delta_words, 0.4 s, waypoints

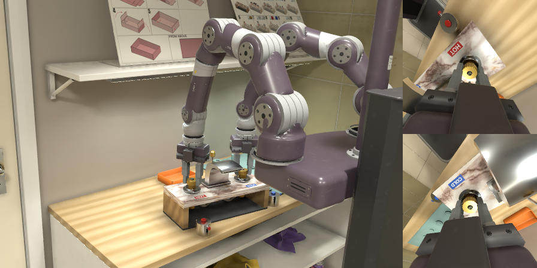R 168 554 1414, 0 100 0, -100 0 -9, 35. L -6 554 1309, 1 100 0, -93 1 37, 34. Base. Camera 686, 1 29 96, 100 -4 0

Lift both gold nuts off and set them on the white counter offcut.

R right 1 up 22 near 1 cw 3 close 35 L up 22 cw 3 close 34 B500500500
